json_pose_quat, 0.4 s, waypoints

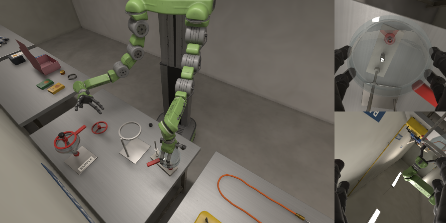R 617 -291 308, 58 82 0, -62 44 -65, 126, tips 19 -74 147, 18 74 147, -18 74 147, -18 -74 147. L 661 259 184, 1 0 -100, 100 -1 1, 106, tips 20 61 147, 18 -60 147, -18 -60 147, -18 61 147. Base. Camera 1114 478 1073, -62 -30 -73, -40 92 -4
{"right": {"position": [0.617, -0.291, 0.308], "rotation": [0.700, -0.524, 0.477, 0.088], "gripper": 0.126, "thumb": [0.019, -0.074, 0.147], "index": [0.018, 0.074, 0.147], "middle": [-0.018, 0.074, 0.147], "ring": [-0.018, -0.074, 0.147]}, "left": {"position": [0.661, 0.259, 0.184], "rotation": [0.003, 0.709, 0.705, 0.004], "gripper": 0.106, "thumb": [0.020, 0.061, 0.147], "index": [0.018, -0.060, 0.147], "middle": [-0.018, -0.060, 0.147], "ring": [-0.018, 0.061, 0.147]}, "base": [0.000, 0.000, 0.000]}

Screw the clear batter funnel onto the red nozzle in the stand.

{"right": {"position": [0.615, -0.292, 0.309], "ring": [-0.018, -0.073, 0.147]}, "left": {"position": [0.659, 0.257, 0.156], "gripper": 0.091, "thumb": [0.019, 0.008, 0.141], "index": [0.019, 0.017, 0.125], "middle": [-0.017, 0.017, 0.125], "ring": [-0.017, -0.017, 0.125]}}
